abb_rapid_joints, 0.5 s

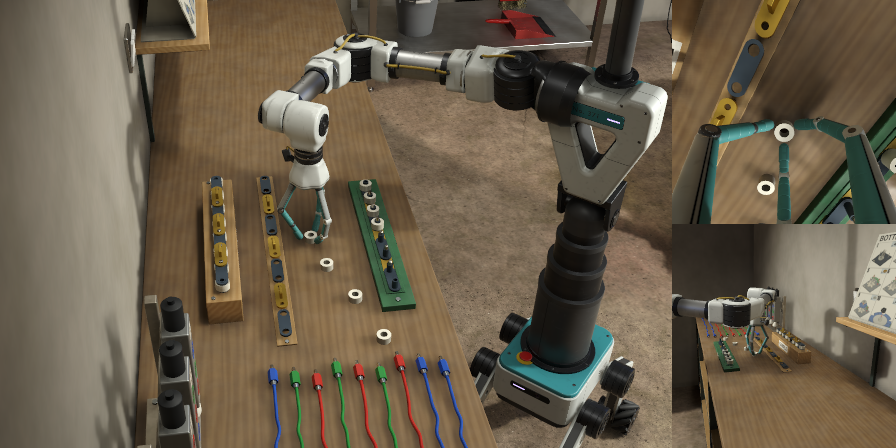R joints 80 80 -70 95 -93 95 60, 486 -457 18, 0 0 -100, -71 71 0, 34, tips 0 -23 199, 20 12 199, -20 12 199. Torso joints 273. Base. Camera 1627 475 1185, -63 -48 -61, -60 80 0
MoveAbsJ [80.4,79.6,-70.3,95.0,-92.6,94.6,59.7], vmax, fine, tool0;
g_MoveTo 33.6;
Set_thumb [0.0,-23.3,199.3];
Set_index [19.8,11.6,199.1];
Set_middle [-20.3,11.7,198.7];
Set_torso [273.4];
Set_base [0.0,0.0,0.0];

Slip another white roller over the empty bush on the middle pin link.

MoveAbsJ [80.0,79.7,-70.4,95.2,-92.6,93.9,59.8], vmax, fine, tool0;
g_MoveTo 32.8;
Set_thumb [0.0,-21.2,199.7];
Set_index [18.5,11.0,199.5];
Set_middle [-18.9,11.1,199.1];
Set_base [0.1,0.0,0.0];
